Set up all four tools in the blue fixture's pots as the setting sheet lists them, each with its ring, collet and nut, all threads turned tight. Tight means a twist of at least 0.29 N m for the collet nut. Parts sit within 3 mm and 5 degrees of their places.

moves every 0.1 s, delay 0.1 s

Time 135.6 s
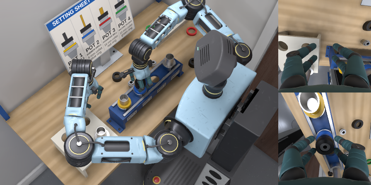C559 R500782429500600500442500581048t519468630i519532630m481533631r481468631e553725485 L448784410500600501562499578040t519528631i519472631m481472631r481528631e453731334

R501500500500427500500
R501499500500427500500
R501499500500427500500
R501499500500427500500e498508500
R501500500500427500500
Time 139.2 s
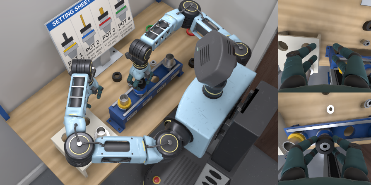C559 R500782429500600500576500565035t518476632i519527632m481525631r481476632e551738486 L448784410500600501562499578040t519528631i519472631m481472631r481528631e454731334

R502500500500531501500i500485496
R502500500500548500500
R501499500500561500500
R501499499500568500500t500509498i500486496m500488497r500513496e500496500
R501499499500572500500t500510497i500484495m500486495r500515495
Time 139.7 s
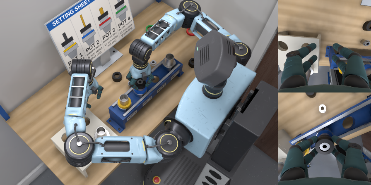C559 R500783430500600500597500526032t518476631i519525631m481523631r481477631e551738486 L448784410500600501562499578040t519528631i519472631m481472631r481528631e453731334

R502499499500573500500t500511497i500482495m500484495r500516495
R502499500500573500500e501493500
R502499499500573500500
R502499499500573500500i500483495
R502499499500574500500
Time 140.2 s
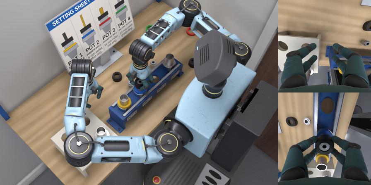C559 R500783430500600500574500432032t519476631i519524631m481523631r481477631e551735486 L448784410500600500562499578040t519528631i519472631m481472631r481528631e453731334

R502499499500574500500e500494499
R502499499500574500500
R502499499500573500500
R502499499500573500500e501494500
R502499499499573500500
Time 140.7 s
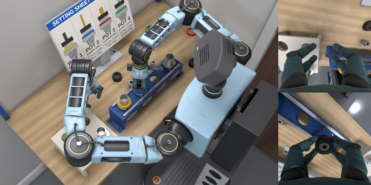C559 R500783430500600501480501402031t519476631i519524631m481523631r481477631e551733486 L448784410500600500562499578040t519528631i519472631m481472631r481528631e453731333

R502499499499573500500e502492500
R502499499500574500500
R502499498500574500500
R502499498500574500500
R502499498500573501500e502492500
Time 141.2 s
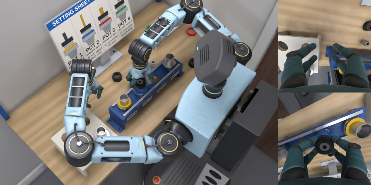C559 R500783430501600500406501466031t519476631i519524631m481523631r481477631e552730486 L448784410500600500562499578040t519528631i519472631m481472631r481528631e453731333

R501499498500573500500
R501499498500573500500e502489499
R501499498500573500500
R501499498500573501500
R501499498500574501500
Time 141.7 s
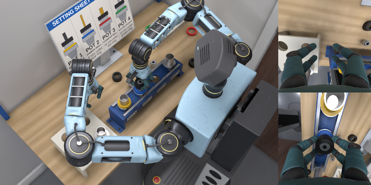C559 R500783430501600500421501562031t519477631i519524631m481523631r481477631e552727485 L448784410500600500562499578040t519528631i519472631m481472631r481528631e453731333

R501499499500574501500e502489498
R501499499500573500500
R501499499500566500500
R501499499500557500500
R501499499500539500500
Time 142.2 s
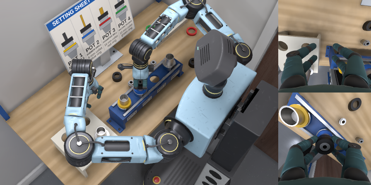C559 R500783430500600500510500600031t519477631i519524631m481523631r481477631e553723485 L448784410500600501562499578040t519528631i519472631m481472631r481528631e453731334

hold
hold
hold
hold
hold
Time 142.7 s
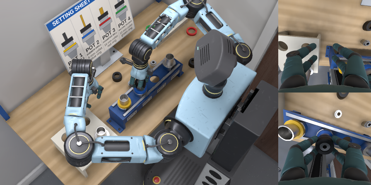C559 R500783430500600500543500590031t519477631i519524631m481523631r481477631e553722485 L448784410500600500562499578040t519528631i519472631m481472631r481528631e453731334

Rt500505499i500491498m500492498r500508498
R501499499500497501500t499500500i500499500m500501500r500501500
R501499499500484501500t500498500i500502500m500502500r500498500e500501500
R501499500500468500500t500496500i500504500m500504500r500496500
R501500500500451500500t500492500i500506500m500507500r500491500
R501500500500438500500t500492500i500506499m500507500e498508501
R501500500500431500500t500496500i500503499m500505500r500495500
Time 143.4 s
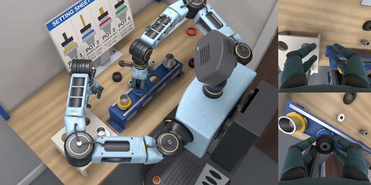C559 R500783429500600500516500599041t519472631i519529632m481528631r481473631e553723485 L448784410500600501562499578040t519528631i519472631m481472631r481528631e453731334

R501500500500428500500m500502500
R501500500500427500500
R501499500500427500500e498511502
R501499500500427500500
R501499500500427500500
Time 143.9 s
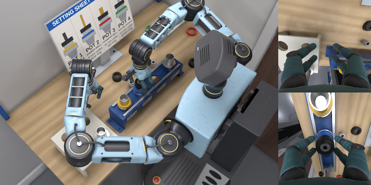C559 R500783429500600500427500568048t519468631i519532631m481532631r481468631e552727485 L448784410500600501562499578040t519528631i519472631m481472631r481528631e453731334

R501500500500427500500e499507501
R501500500500426500500
R502500500500426500500
R502500500500426500500
R502500500500427500500e499508501
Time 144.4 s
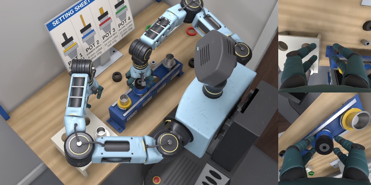C559 R500783429500600500404500473048t519468631i519532631m481532631r481468631e552730486 L448784410500600501562499578040t519528631i519472631m481472631r481528631e453731334

R501500500500427500500
R501499500500427500500
R501499500500427500500e498505499
R501500500501427500500
R501500500501427500500
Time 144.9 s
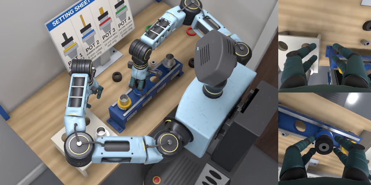C559 R500783429500600500473500404048t519468631i519532631m481532631r481468631e551733486 L448784410500600501562499578040t519528631i519472631m481472631r481528631e453731334

R501500500500426500500
R502499500500426500500e499506500
R502500500500426500500
R502499500500427500500
R501500500500427500500e500502500
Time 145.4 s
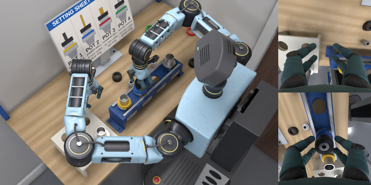C559 R500783430500600500568500427048t519468631i519532631m481532631r481468631e551736486 L448784410500600501562499578040t519528631i519472631m481472631r481528631e453731334

R501500500500427500500
R501500500500427501500
R501499500500428501500
R502499500500433501500
R502499500500442500500
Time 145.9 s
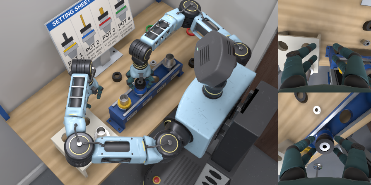C559 R500783429500600500598500519048t519468631i519532631m481532631r481468631e551737486 L448784410500600501562499578040t519528631i519472631m481472631r481528631e454732334

R501499499500461500500
R501500500500479500500
hold
hold
hold
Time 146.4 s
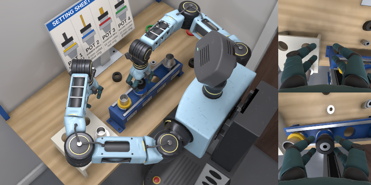C559 R500783429500600500575500566048t519468631i519532631m481532631r481468631e550739486 L448784410500600501562499578040t519528631i519472631m481472631r481528631e454732334

hold
Rt500505500i500495500m500495500r500505500
Re500497500
R501499500500501500500t500505500m500495500r500505500
Rt500505500i500496500m500495500r500505500
Rt500505500i500496500m500495500r500506500
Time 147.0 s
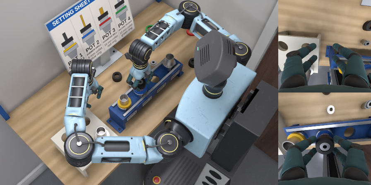C559 R500783430500600500575500566039t519473631i519528631m481528631r481472631e551738486 L448784410500600501562499578040t519528631i519472631m481472631r481528631e453731334

R501500500500501500500t500505500i500496500m500495500r500506500
Rt500501500i500499500m500499500r500502500
R502500500500504500500t500504499i500493499m500493498r500507498
R502500500500516500500t500508498i500486497m500486496r500513496
R502500500500531501500t500511496i500483495m500482494r500517494
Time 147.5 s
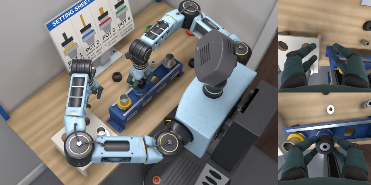C559 R500783429500600500576500565035t519476631i519527631m481525631r481476632e550738486 L448784410500600501562499578040t519528631i519472631m481472631r481528631e453731334

R501500500500548501500m500484495
R501500500500561500500e500494499
R501499500500569500500
R501499500500572500500
R502499500500573500500
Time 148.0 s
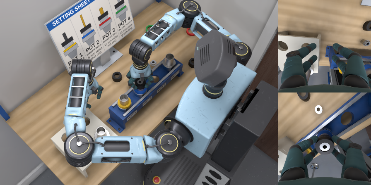C559 R500783430500600500600500507032t519477630i519525631m481523631r481477631e551737486 L448784410500600501562499578040t519528631i519472631m481472631r481528631e453731334

R502499499500573500500
R502499499500573500500e500496500
R502499499500573500500
R502499499500574500500e501493500
R502499499500574500500
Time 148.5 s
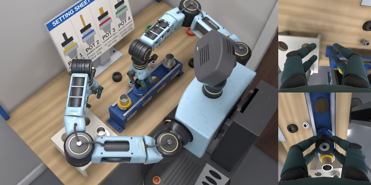C559 R500783430500600500559500419032t519477630i519525631m481523631r481477631e551735486 L448784410500600500562499578040t519528631i519472631m481472631r481528631e453731334

R502499499500574500500
R502499499500573500500
R502499499500573500500e501494500
R502499499500573500500
R502499498500574500500e501490499
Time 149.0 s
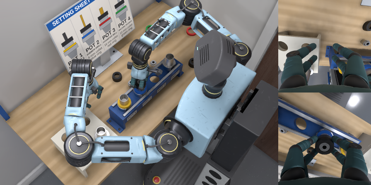C559 R500783430500600500461500408032t519477630i519525631m481523631r481477631e551733486 L448784410500600500562499578040t519528631i519472631m481472631r481528631e453731333

R502499498500574500500
R502499498500574500500
R502499498500573500500
R501499498500573500500e501492499
R501499498500573500500
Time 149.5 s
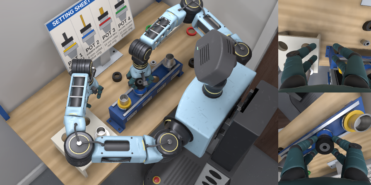C559 R500783430500600500401500485032t519477630i519525631m481523631r481477631e552730486 L448784410500600500562499578040t519528631i519472631m481472631r481528631e454731333

R501499498500574500500
R501499498500574501500
R501499498500574501500e502490499
R501499498500573501500
R501499499499573500500
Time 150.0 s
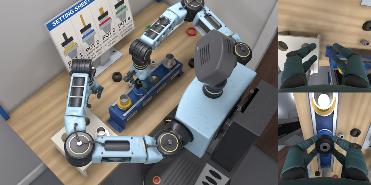C559 R500783430500600500436500577032t519477630i519525631m481523631r481477631e552727486 L448784410500600500562499578040t519528631i519472631m481472631r481528631e453731334

R500499499499572500500e502489498
R500499499500567500500
R501499499500558500500
R501499499500539500500
R501499499500521501500
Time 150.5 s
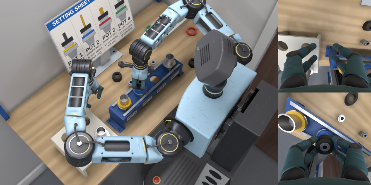C559 R500783430500600500526500597032t519477630i519525631m481523631r481477631e553722485 L448784410500600501562499578040t519528631i519472631m481472631r481528631e453731334

hold
hold
R501499500500501500500
hold
hold
R501498499t500505499i500492498m500493498r500508498 Lt500498500i500502500m500502500r500498500
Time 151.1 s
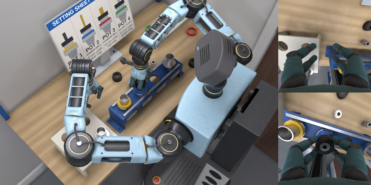C559 R500783430500600500543500590032t519477630i519525631m481523631r481477631e553722485 L448784410500600501562499578040t519528631i519472631m481472631r481528631e453731334

R501496500t500499500i500501500m500499500r500501500 Lt500495499i500507499m500507499r500492499
R501489500t500498500i500502500m500502500r500498500 Lt500499500i500502500m500502500r500498500
R501481501t500496500i500504500m500504500r500496500 L502499501t500496499i500507499m500507499r500494499
R503470508t500489500i500510500m500511500r500489500 L505501508t500501500i500499500m500499500r500500501
R505464517t500488500i500510500m500513500r500487500 L509503517499501500500t500497499i500505499m500505499r500495499
R508466534m500510500 L517506531t500501500i500499500m500499500r500501500
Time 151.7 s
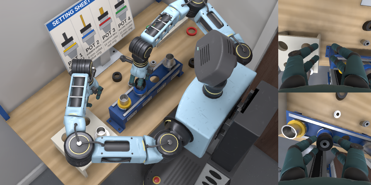C559 R500778430500600500543500590042t519472630i519530631m481528631r481472631e554720485 L448784411500600501562499578031t519524630i519477631m481477630r481523631e453731334

R511475549t499495501 L524509543500502501500t500497500i500505499m500505499r500495499
R514486561500501500500e539503523 L532511551500502501500t500496500i500506499m500506499r500494499
R515495567e542507523 L537512553501503501500
R516503569e542510521 L543513551t500502501i500496501m500496501r500504501
R516508569 L547513547501503500500t500503501
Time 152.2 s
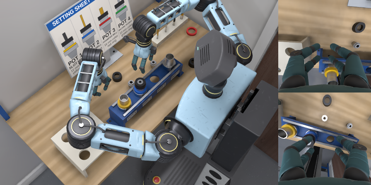C559 R504769449499600499544501590059t518462631i519537631m481538631r481462631e567719492 L457788427500600499564501577022t519521630i519482630m481482630r481517630e454731351

R515512568 L551513542
R515514569 L554514538501503500500
R515515569501501499500 L556517534
R515516568 L554521531501503500500
R514516568501501500500 L546527524
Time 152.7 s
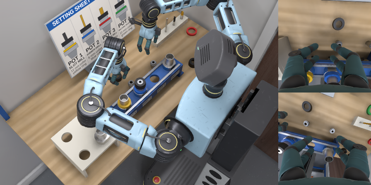C559 R510773477500600499544501590059t518462631i519537631m481538631r481462631e583725499 L477794444500600499567501575030t519523631i519477631m481477631r481523631e460734370

R514517568501501500500e520511504 L535530518501502500500
R513517568e514510503 L522528510
R512517568e509508502 L512522505
R510517568e504507501 L505513501
R509516569 L502507499
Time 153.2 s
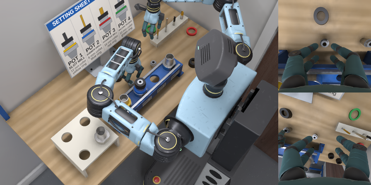C559 R515780504500600499545501589059t518462631i519537631m481538631r481462631e591730501 L491805452500600499568501573031t519523631i519477631m481477631r481523631e465739381

R507515570502501500500
R504516569
R500521564
R496529557502501500500
R495542544
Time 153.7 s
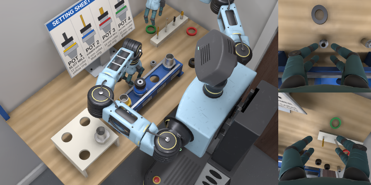C559 R517787532500600498546502589059t518462631i519537631m481538631r481462631e587734501 L491806452500600500568500573031t519523631i519477631m481477631r481523631e465740381

R495552531
R497553518
R498547509
R500535503
R500523500
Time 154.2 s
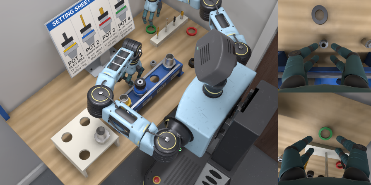C559 R515805546500600499547501588059t518462631i519537631m481538631r481462631e576742500 L491807452500600500568500573031t519523631i519477631m481477631r481523631e465740381

R500512499
hold
hold
hold
hold
